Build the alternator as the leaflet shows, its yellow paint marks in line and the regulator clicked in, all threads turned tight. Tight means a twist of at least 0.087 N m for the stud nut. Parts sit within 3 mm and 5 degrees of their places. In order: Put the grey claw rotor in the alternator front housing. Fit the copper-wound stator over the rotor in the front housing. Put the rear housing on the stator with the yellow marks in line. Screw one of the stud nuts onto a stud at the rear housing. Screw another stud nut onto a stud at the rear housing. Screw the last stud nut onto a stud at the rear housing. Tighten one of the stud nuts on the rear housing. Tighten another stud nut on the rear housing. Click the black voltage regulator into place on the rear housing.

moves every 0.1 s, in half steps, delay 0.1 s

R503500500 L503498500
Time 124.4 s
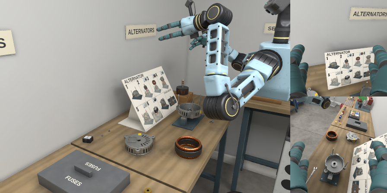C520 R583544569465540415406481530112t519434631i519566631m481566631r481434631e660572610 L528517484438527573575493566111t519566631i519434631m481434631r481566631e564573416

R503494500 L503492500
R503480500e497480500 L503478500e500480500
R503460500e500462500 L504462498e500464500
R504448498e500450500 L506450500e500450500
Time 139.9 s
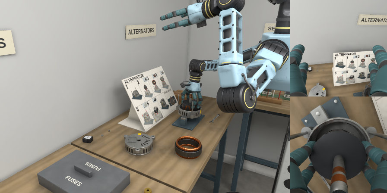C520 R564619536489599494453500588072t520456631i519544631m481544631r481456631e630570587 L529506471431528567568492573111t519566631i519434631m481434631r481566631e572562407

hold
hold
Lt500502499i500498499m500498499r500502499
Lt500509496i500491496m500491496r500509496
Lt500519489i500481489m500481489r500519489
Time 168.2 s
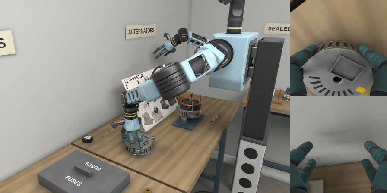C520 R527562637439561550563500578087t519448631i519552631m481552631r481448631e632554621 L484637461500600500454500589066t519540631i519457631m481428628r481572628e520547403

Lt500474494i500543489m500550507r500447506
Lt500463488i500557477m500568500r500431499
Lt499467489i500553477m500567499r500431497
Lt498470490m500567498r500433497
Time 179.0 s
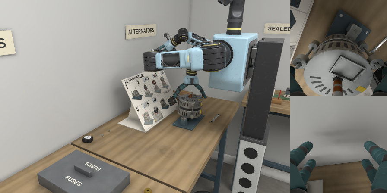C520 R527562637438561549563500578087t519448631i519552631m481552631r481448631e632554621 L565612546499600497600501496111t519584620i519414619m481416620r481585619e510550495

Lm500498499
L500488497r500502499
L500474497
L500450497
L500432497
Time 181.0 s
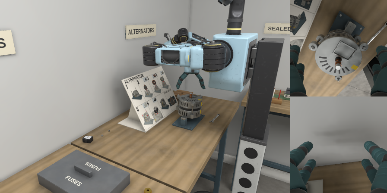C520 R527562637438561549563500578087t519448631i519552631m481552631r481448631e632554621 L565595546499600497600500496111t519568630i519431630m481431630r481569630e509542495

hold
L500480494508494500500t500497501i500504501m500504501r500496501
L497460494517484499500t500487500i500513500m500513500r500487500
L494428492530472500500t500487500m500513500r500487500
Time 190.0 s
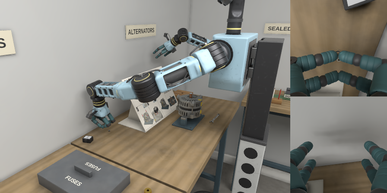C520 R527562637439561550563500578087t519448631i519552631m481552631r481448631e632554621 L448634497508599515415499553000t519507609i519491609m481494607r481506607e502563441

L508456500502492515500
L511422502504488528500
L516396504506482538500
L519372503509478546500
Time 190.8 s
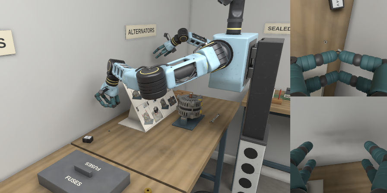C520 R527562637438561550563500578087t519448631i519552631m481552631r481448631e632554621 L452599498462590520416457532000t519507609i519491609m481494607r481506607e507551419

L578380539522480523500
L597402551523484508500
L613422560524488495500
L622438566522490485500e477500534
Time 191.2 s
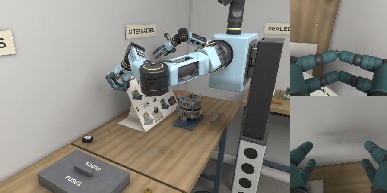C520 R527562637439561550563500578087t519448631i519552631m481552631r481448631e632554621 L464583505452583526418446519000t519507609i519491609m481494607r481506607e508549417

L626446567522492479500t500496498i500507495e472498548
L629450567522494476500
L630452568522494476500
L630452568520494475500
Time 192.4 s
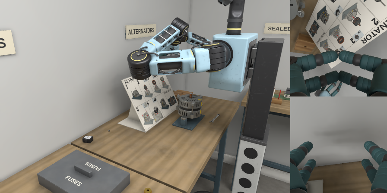C520 R527562637439561550563500578087t519448631i519552631m481552631r481448631e632555621 L532558542480584551402482491000t519507609i519491609m481494607r481506607e496544464

L594572551479480467500
L564614537466478469500
L539636522458478475500
L522642512454478479500
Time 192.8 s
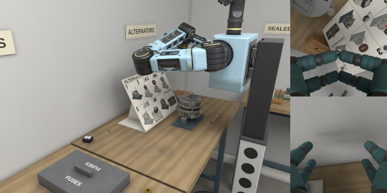C520 R527562637439561550563500578087t519448631i519552631m481552631r481448631e632554621 L545574550490593534402497480000t519507609i519491609m481494607r481506607e501549479

L514638508455478483500
L510622504464482489500
L509604502474488493500
L506578500486494495500
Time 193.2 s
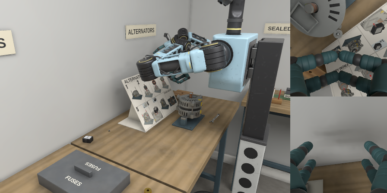C520 R527562637439561549563500578087t519448631i519552631m481552631r481448631e632554621 L547594551495599513405499470000t519507609i519491609m481494607r481506607e504555484

L503554497
L501530496499498499500
hold
hold
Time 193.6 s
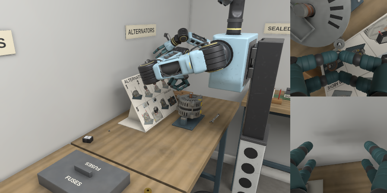C520 R527562637438561549563500578087t519448631i519552631m481552631r481448631e632554621 L547604550497600508405499468000t519507609i519491609m481494607r481506607e506560484

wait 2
L500500497
L497502497
L496506499
L497510497
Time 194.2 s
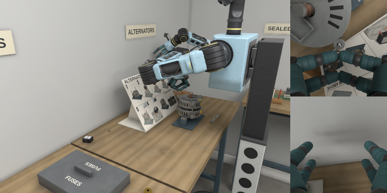C520 R527562637438561549563500578087t519448631i519552631m481552631r481448631e632554621 L547604551497600508405499468000t519507609i519491609m481494607r481506607e506560484

L500512497
L500514497
L500512497
L500512497
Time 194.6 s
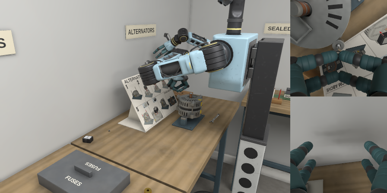C520 R527562637438561549563500578087t519448631i519552631m481552631r481448631e632554621 L547606551497600508405499468000t519507609i519491609m481494607r481506607e506561483

L500510497
L500510497
L501508499
L501506499
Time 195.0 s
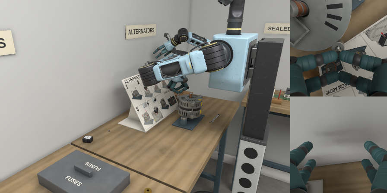C520 R527562637438561549563500578087t519448631i519552631m481552631r481448631e632554621 L547608551497600508405499468000t519507609i519491609m481494607r481506607e506562483

L503506497
L501506496
L500506497
hold
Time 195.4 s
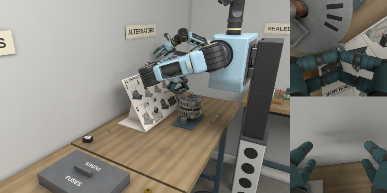C520 R527562637438561549563500578087t519448631i519552631m481552631r481448631e632554621 L547609551497600508405499468000t519508609i519491609m481494607r481506607e506562483

Li500506496m500504498r500496498
hold
hold
L510502498500550500500t500493494i500510492m500508494r500492494
L517502499500600500500t500490491i500515487m500513489r500487489
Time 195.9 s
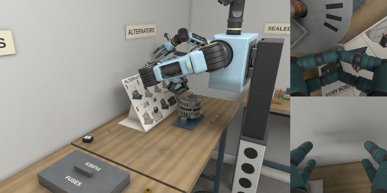C520 R527562637438561549563500578087t519448631i519552631m481552631r481448631e632554621 L547609551497600508404499474000t519508609i519491609m481494608r481506608e506562483

L524502498500636500500t500489490i500516486m500513488r500487488
L525502493500648500500
L522502488500650500500r500487489
L521502484500652500500m500513489
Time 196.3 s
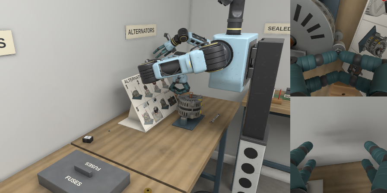C520 R527562637438561549563500578087t519448631i519552631m481552631r481448631e632554621 L551609550504600507415500553000t519508609i519491609m481495607r481505607e505558484

L516502479499652499500
L513502477499652499500
L506502476499652499500
L502502474500652500500
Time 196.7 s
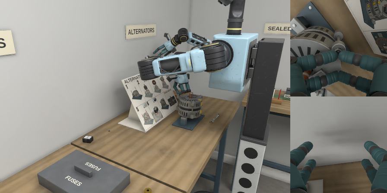C520 R527562637438561549563500578087t519448631i519552631m481552631r481448631e632554621 L553609547508600501477500597000t519507609i519491609m481495607r481505607e505556484

L496502475500652500500
L492502476499652499500
L486502479499652499500
L482502484499652499500
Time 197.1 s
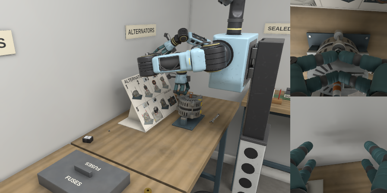C520 R527562637438561550563500578087t519448631i519552631m481552631r481448631e632554621 L552610543505600494569501572000t519507609i519491609m481495607r481505607e504551485

L480502487499652499500
L477502492497652500500
L477502498497652500500
L478502504499652501500
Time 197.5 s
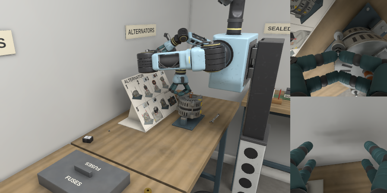C520 R527562637438561550563500578087t519448631i519552631m481552631r481448631e632555621 L548610541499600491600500492000t519507609i519491609m481495607r481505607e503548485

L479502508500652500500
L482502513500652500500
L487502518497652500500
L490502520499652501500
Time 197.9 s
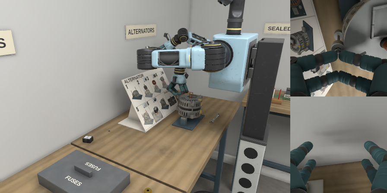C520 R527562637439561550563500578087t519448631i519552631m481552631r481448631e632554621 L545610543493600496557500417000t519507609i519491609m481495607r481505607e503544485

L495502523499652501500
L501502520499636501500t500491493i500512491m500510492r500490492
L502502507500554503500t500497498i500505497m500504498r500496498
L502502491499460504500t500501500i500499500m500499500r500501500
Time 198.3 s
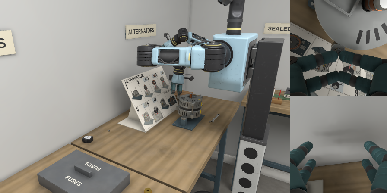C520 R527562637439561549563500578087t519448631i519552631m481552631r481448631e632554621 L544610546491600501488500401000t519508609i519491609m481495607r481505607e503542486

L506502481499388504500t500503500i500496500m500497500r500503500
L510500477499358504500t500506500i500494500m500495499r500505499
L513500477500350506500t500507500i500493500m500494500r500506500
L516500479499348504500i500497501m500494501r500506501
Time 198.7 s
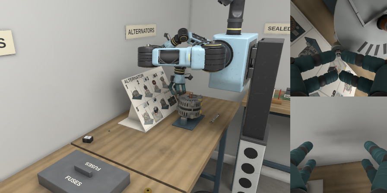C520 R527562637438561549563500578087t519448631i519552631m481552631r481448631e632554621 L545610543491599494555500416010t519513609i519486609m481490608r481510608e504544487

L518500484497350503500t500502500
L522498488497350503500
L524498492497350503500
L524498498497348500500
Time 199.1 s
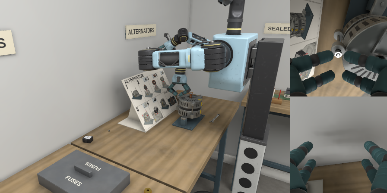C520 R527562637438561549563500578087t519448631i519552631m481552631r481448631e632554621 L548610541498599487599500490013t519515609i519485609m481486609r481514609e504547487

L521498503499348499500
L520500508499350499500
L519500512497350497500
L516500515497350497500
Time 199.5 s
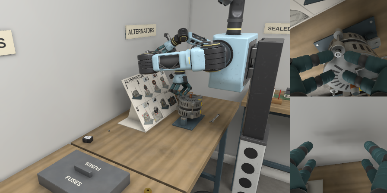C520 R527562637438561549563500578087t519448631i519552631m481552631r481448631e632554621 L552610543510599489570500571013t519515609i519485609m481486609r481514609e504551485

L511498518500348497500
L505498518500348497500
L499498518501350499500e496524478
L497500519501350499500e496524478
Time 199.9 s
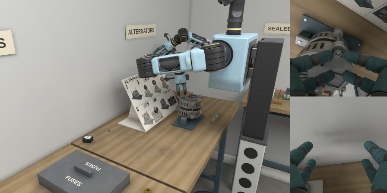C520 R527562637438561549563500578087t519448631i519552631m481552631r481448631e632554621 L553610547516599501489500599013t519515609i519485609m481486609r481514609e503554482

L491498519501350499500
L488500516501348499500
L484498512503348500500
L482500508503348500500t500495501i500505500m500505501r500495501
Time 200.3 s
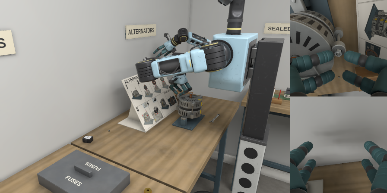C520 R527562637438561549563500578087t519448631i519552631m481552631r481448631e632554621 L551610550509599514416500554013t519515609i519485609m481486609r481514609e503557480

L479498502501350501500
L479500499500358500500t500495500i500505500m500505500r500495500
L484500496500398500500t500495500i500505500m500505500r500495500
Lt500500499i500501500m500505500r500495500
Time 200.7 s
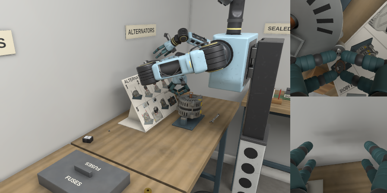C520 R527562637438561549563500578087t519448631i519552631m481552631r481448631e632554621 L547609551496599516403500476003t519509609i519490609m481492609r481509609e505561481

Lt500498499i500503498m500503498r500497498
Lt500498498i500504497m500502497r500498497
Lt500496499m500503497r500497497
Lt500496498i500504497
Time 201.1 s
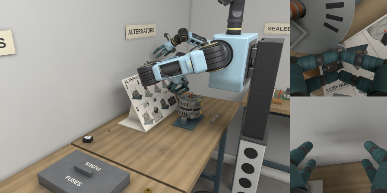C520 R527562637438561549563500578087t519448631i519552631m481552631r481448631e632554621 L547609551494599516405500468001t519509609i519491609m481493608r481507608e505561481

L506500497501526501500i500505497m500504498r500496498
L513500498500574500500i500506496m500504497r500496497
L520500496500618500500t500496497i500507496m500505497r500495497
L524500495500642500500t500495497m500505496r500495496
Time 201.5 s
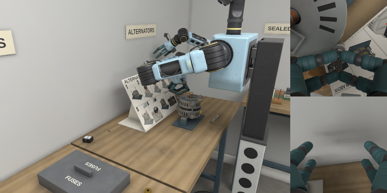C520 R527562637438561549563500578087t519448631i519552631m481552631r481448631e632554621 L548609551498599516400499491001t519509609i519491609m481494608r481506608e504560481

L524500489501650499500i500508495m500506496r500494496
L521500484501650499500
L518502481500650500500t500494496i500509494m500507495r500493495
L512502478500650500500
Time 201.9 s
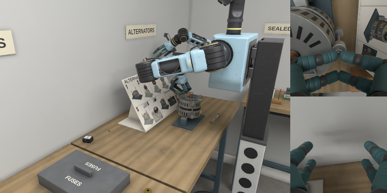C520 R527562637438561549563500578087t519448631i519552631m481552631r481448631e632554621 L553609549513599511437500578001t519509609i519492609m481494608r481506608e503556480

L509502476499652499500t500493495i500510493m500508494r500492494
L502502474499652499500
L498502476499652499500t500492494i500511491m500509493r500491493
L492500476500650500500
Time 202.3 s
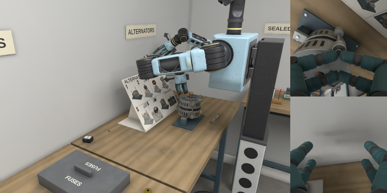C520 R527562637438561550563500578087t519448631i519552631m481552631r481448631e632554621 L554609545516599496521501598001t519508609i519491609m481495608r481505608e503554483

L488500478500650500500i500513490m500510492r500490492
L485500481499650499500
L481500485499652499500
L478500491499652499500t500491493i500514488m500511490r500489490
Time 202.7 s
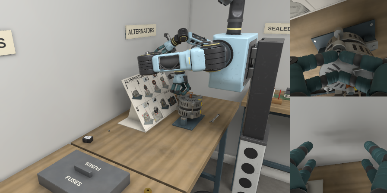C520 R527562637438561549563500578087t519448631i519552631m481552631r481448631e632554621 L551609541507599485589500545000t519508609i519491609m481495608r481505608e504550486

L477502495500652500500
L477502501499652501500i500515487m500512489r500488489
L479500505499652501500
L481500512499650501500t500490492i500516486m500513489r500487489
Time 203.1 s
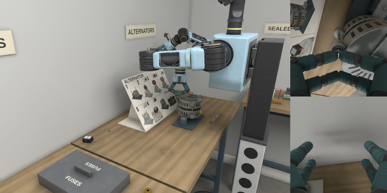C520 R527562637438561550563500578087t519448631i519552631m481552631r481448631e632554621 L547609541493599484591500459000t519508609i519492609m481495607r481505607e505546489

L484500515499650501500
L488502519499652501500
L492502520499652501500
L498502523499652501500
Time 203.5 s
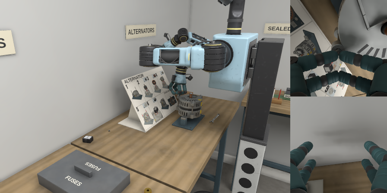C520 R527562637438561549563500578087t519448631i519552631m481552631r481448631e632554621 L544609545483598495525500403000t519508609i519492609m481495607r481505607e505542489

L501502514500598500500t500494496i500509494m500507495r500493495
L501500499500504500500t500499500i500499500m500500499r500501500
L502500486500416500500t500502500i500498500m500498500r500502500
L506502479501368501500t500505500i500495500m500496500r500504500
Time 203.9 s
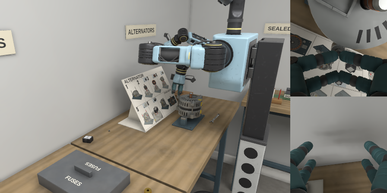C520 R527562637438561549563500578087t519448631i519552631m481552631r481448631e632554621 L544609546483599499503500400001t519508609i519491609m481494608r481507608e505541489

L509502478501352501500t500507500i500494500m500493500r500506500
L515500478501348501500t500507500i500496500r500506500
L518498481501348501500t500503500m500495501r500505501
L521500484500350500500t500500501
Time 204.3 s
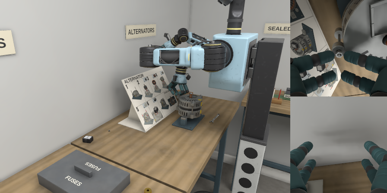C520 R527562637438561549563500578087t519448631i519552631m481552631r481448631e632554621 L545610543488598488572500431013t519515609i519486609m481488608r481512608e505544490

L521500489500350500500
L522500493500350500500t500499500
L523498499500348500500
L523500505500348500500
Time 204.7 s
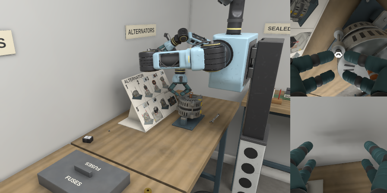C520 R527562637438561549563500578087t519448631i519552631m481552631r481448631e632554621 L549610541502598483599500512012t519515609i519486609m481486609r481514609e505548488

L522500509500350500500
L518500513501350501500
L512498516501350501500
L509498519503348500500
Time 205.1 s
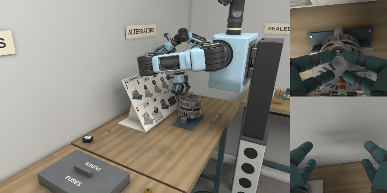C520 R527562637438561549563500578087t519448631i519552631m481552631r481448631e632554621 L553610544514599491553501585012t519514609i519486609m481486609r481514609e504552485

L504498520501348499500e495522476
L499500518501350499500e496524478
L494500519501350499500
L489500517500350500500
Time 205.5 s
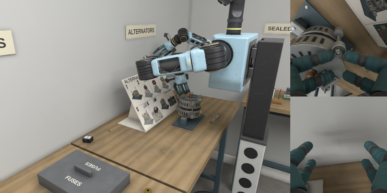C520 R527562637438561549563500578087t519448631i519552631m481552631r481448631e632554621 L553610548516599505467500595012t519514609i519486609m481486609r481514609e503555481

L485500513500348500500
L481498509500348500500
L479498505503348500500t500495500i500505500m500505500r500495500
L477498501501350501500
